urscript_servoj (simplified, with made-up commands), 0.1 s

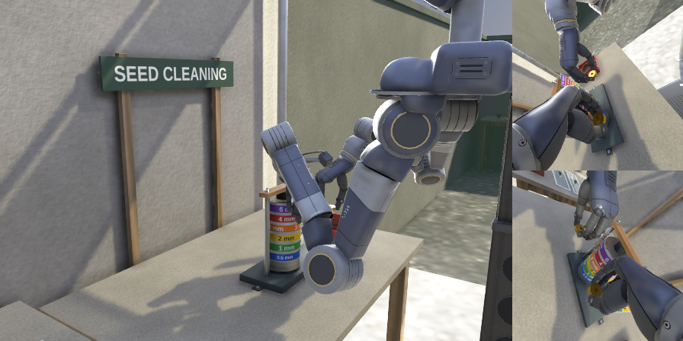R joints 61 49 -91 131 45 -79 16, 354 -82 201, 0 0 -100, 71 70 0, 21, tips 15 26 124, 22 61 126, 4 63 126, -13 54 122, -28 57 109. L joints 26 26 -36 116 56 -111 -41, 359 72 213, 0 0 -100, -11 99 0, 21, tips 15 -28 124, 21 -63 126, 4 -65 126, -13 -57 122, -28 -59 109. Torso joints 610. Base. Camera -139 1008 561, 55 -81 -21, -83 -56 0
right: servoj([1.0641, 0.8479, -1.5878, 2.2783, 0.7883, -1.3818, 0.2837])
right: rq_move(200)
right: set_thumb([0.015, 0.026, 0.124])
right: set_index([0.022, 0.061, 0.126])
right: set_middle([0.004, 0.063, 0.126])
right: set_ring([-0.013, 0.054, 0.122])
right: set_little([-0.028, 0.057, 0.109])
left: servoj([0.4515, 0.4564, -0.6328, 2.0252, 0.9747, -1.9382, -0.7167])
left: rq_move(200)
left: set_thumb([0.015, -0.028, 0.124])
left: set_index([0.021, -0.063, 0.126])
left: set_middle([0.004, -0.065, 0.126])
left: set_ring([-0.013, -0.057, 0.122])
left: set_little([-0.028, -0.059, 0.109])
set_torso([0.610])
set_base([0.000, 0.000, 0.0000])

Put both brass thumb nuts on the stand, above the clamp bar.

right: servoj([0.8973, 0.9711, -1.3302, 2.2715, 0.9587, -1.5064, 0.3601])
right: rq_move(240)
right: set_thumb([0.016, 0.044, 0.119])
right: set_index([0.021, 0.050, 0.122])
right: set_middle([0.004, 0.057, 0.123])
right: set_little([-0.028, 0.058, 0.109])
left: servoj([0.4838, 0.6019, -0.6862, 2.0686, 1.0447, -1.9157, -0.4624])
left: rq_move(240)
left: set_thumb([0.017, -0.045, 0.119])
left: set_index([0.020, -0.051, 0.122])
left: set_middle([0.005, -0.059, 0.123])
left: set_ring([-0.013, -0.058, 0.122])
set_base([0.000, 0.000, 0.0001])
